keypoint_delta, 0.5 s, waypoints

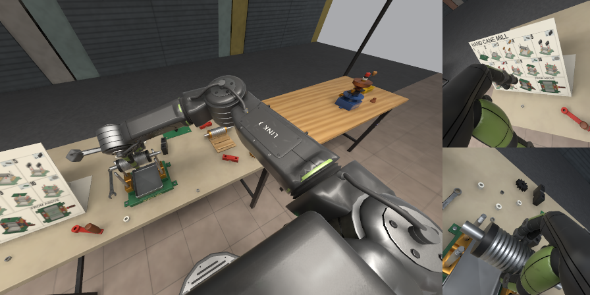R -329 454 350, 0 100 -1, -48 0 88, 41, tips 16 19 124, 24 75 125, 6 75 125, -10 43 56, -22 42 51. L -477 266 107, 0 100 0, 88 0 -47, 96, tips 15 10 123, 24 -103 125, 6 -104 125, -10 -40 66, -21 -40 59. Base. Head -28 47. Camera 1418, 0 73 68, 100 0 0

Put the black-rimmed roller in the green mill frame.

R502556499492501515506500489t504540485i498478494m499478492r500500500l500501500 L501500500499499500499499500i499499499m500499500r500500500l500500500 B500500500
